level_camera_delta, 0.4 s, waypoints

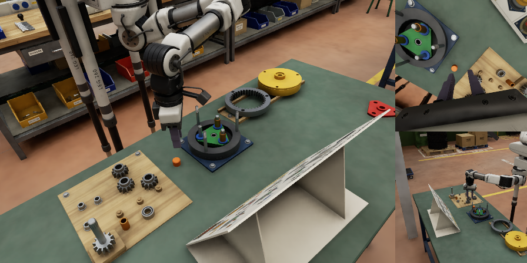R -91 464 548, 2 100 0, 1 0 -100, 31. Base. Camera 591, -5 63 78, 100 8 0

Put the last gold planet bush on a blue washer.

R401522367499464500500 B500500500
